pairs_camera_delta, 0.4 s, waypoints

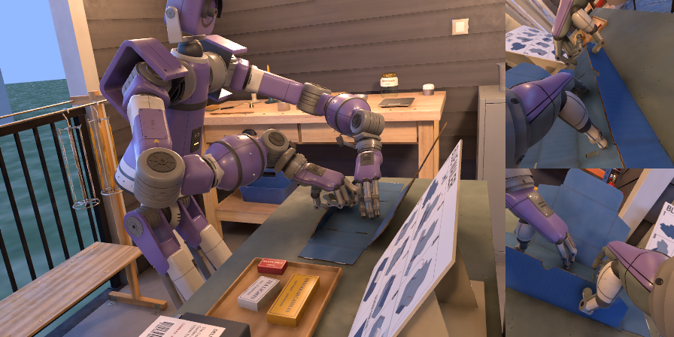R 208 98 1073, 39 86 33, 81 -14 -58, 29, tips 16 17 107, 16 78 108, 6 44 74, -10 40 66. L 300 96 1160, 22 95 21, 35 -28 89, 96, tips 17 11 124, 21 -106 124, 2 -106 126, -13 -107 122. Base. Camera 468, -11 -95 -28

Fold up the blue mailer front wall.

R: position x=-31 y=-2 z=+45 rotation rx=-6.2 ry=-5.4 rz=+1.1 grip=-1 thumb thumb_x=-2 thumb_y=+0 thumb_z=-1 middle middle_x=+0 middle_y=+0 middle_z=-1 ring ring_x=+0 ring_y=+0 ring_z=-1 | L: position x=+0 y=+16 z=+11 rotation rx=+1.6 ry=-0.3 rz=+0.6 grip=-10 thumb thumb_x=+4 thumb_y=-9 thumb_z=+2 index index_x=+0 index_y=+0 index_z=+0 middle middle_x=+4 middle_y=+13 middle_z=+2 | base forward=+0 left=+0 turn_left=+0.0
